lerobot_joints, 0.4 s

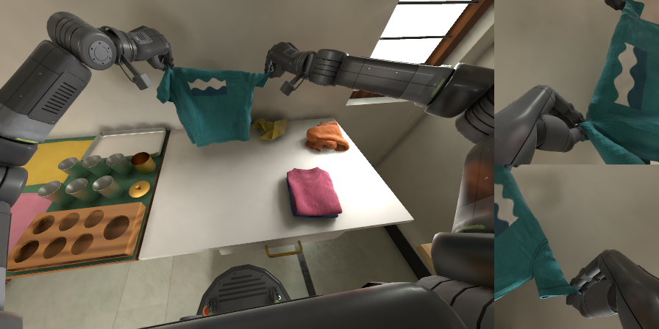R joints 111 47 -109 91 33 -18 56, 678 -173 1148, 69 12 -71, 57 51 64, 0, tips 15 38 125, 22 51 126, 4 51 126, -12 47 121, -28 49 109. L joints 85 38 -58 86 59 -49 -12, 677 154 1183, 68 3 -73, -50 75 -44, 0, tips 16 -41 125, 23 -54 127, 4 -48 125, -12 -47 121, -28 -49 109. Torso joints 294. Base. Head -8 48. Camera 91 -11 1380, 63 -9 -77, -14 -99 1
{"right_j1.pos": 111.2, "right_j2.pos": 46.8, "right_j3.pos": -108.6, "right_j4.pos": 91.0, "right_j5.pos": 32.7, "right_j6.pos": -17.9, "right_j7.pos": 55.5, "right_grip.pos": 0, "right_thumb_x.pos": 14.8, "right_thumb_y.pos": 37.9, "right_thumb_z.pos": 125.0, "right_index_x.pos": 21.7, "right_index_y.pos": 51.3, "right_index_z.pos": 125.9, "right_middle_x.pos": 4.4, "right_middle_y.pos": 50.5, "right_middle_z.pos": 126.3, "right_ring_x.pos": -12.4, "right_ring_y.pos": 47.0, "right_ring_z.pos": 121.4, "right_little_x.pos": -28.0, "right_little_y.pos": 49.0, "right_little_z.pos": 109.3, "left_j1.pos": 85.4, "left_j2.pos": 37.9, "left_j3.pos": -57.8, "left_j4.pos": 85.9, "left_j5.pos": 58.8, "left_j6.pos": -49.1, "left_j7.pos": -12.4, "left_grip.pos": 0, "left_thumb_x.pos": 16.4, "left_thumb_y.pos": -40.7, "left_thumb_z.pos": 124.6, "left_index_x.pos": 23.0, "left_index_y.pos": -53.8, "left_index_z.pos": 126.7, "left_middle_x.pos": 4.2, "left_middle_y.pos": -47.8, "left_middle_z.pos": 125.3, "left_ring_x.pos": -12.4, "left_ring_y.pos": -46.8, "left_ring_z.pos": 121.2, "left_little_x.pos": -27.8, "left_little_y.pos": -48.9, "left_little_z.pos": 109.4, "t1.pos": 294.4, "forward.pos": 0.0, "left.pos": 0.0, "turn_left.pos": 0.0, "pan.pos": -8.0, "tilt.pos": 48.0}

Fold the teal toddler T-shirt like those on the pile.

{"right_j1.pos": 102.3, "right_j2.pos": 52.8, "right_j3.pos": -101.7, "right_j4.pos": 101.1, "right_j5.pos": 20.4, "right_j6.pos": -23.4, "right_j7.pos": 61.1, "right_grip.pos": 0, "right_thumb_x.pos": 22.0, "right_thumb_y.pos": 83.5, "right_thumb_z.pos": 98.0, "right_index_x.pos": 17.9, "right_index_y.pos": 24.2, "right_index_z.pos": 110.9, "right_middle_x.pos": 5.0, "right_middle_y.pos": 36.4, "right_middle_z.pos": 118.2, "right_ring_x.pos": -12.3, "right_ring_y.pos": 47.1, "right_ring_z.pos": 121.1, "right_little_x.pos": -27.9, "right_little_y.pos": 49.2, "right_little_z.pos": 109.3, "left_j1.pos": 79.3, "left_j2.pos": 44.1, "left_j3.pos": -58.8, "left_j4.pos": 98.7, "left_j5.pos": 51.7, "left_j6.pos": -47.9, "left_j7.pos": -2.9, "left_grip.pos": 0, "left_thumb_x.pos": 21.5, "left_thumb_y.pos": -83.8, "left_thumb_z.pos": 97.2, "left_index_x.pos": 17.4, "left_index_y.pos": -24.2, "left_index_z.pos": 111.2, "left_middle_x.pos": 5.2, "left_middle_y.pos": -36.4, "left_middle_z.pos": 118.0, "left_ring_x.pos": -12.4, "left_ring_y.pos": -46.6, "left_ring_z.pos": 121.1, "left_little_x.pos": -27.7, "left_little_y.pos": -48.8, "left_little_z.pos": 109.4, "t1.pos": 295.4, "forward.pos": 0.1, "left.pos": 0.0, "turn_left.pos": 0.0, "pan.pos": -8.1, "tilt.pos": 48.0}
